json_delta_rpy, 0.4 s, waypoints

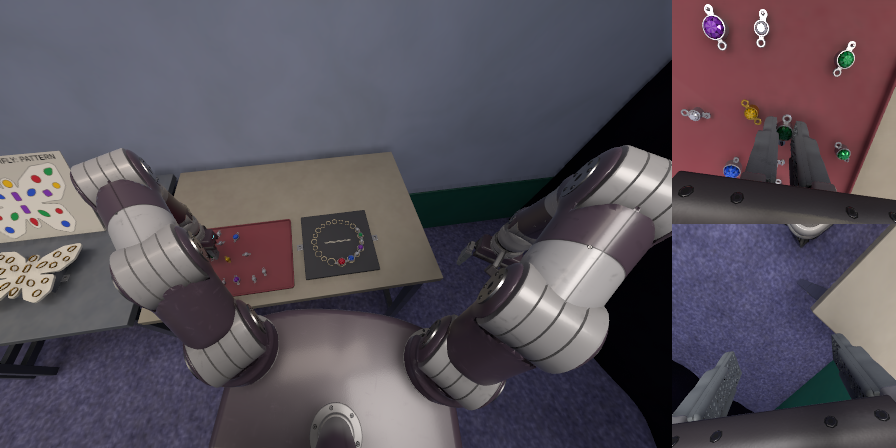R 326 -390 138, 0 0 -100, 43 90 0, 94. L 349 453 52, -1 0 -100, -16 99 0, 17. Base. Camera 12 6 797, 55 4 -83, 7 -100 0

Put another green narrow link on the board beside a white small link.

{"right": {"position": {"x": 0.2, "y": -0.2, "z": -0.1}, "rotation": {"roll": 0.1, "pitch": 0.0, "yaw": 0.0}}, "left": {"position": {"x": 34.2, "y": -92.2, "z": 7.3}, "rotation": {"roll": -0.1, "pitch": 0.2, "yaw": 8.6}, "grip": 0.13}}
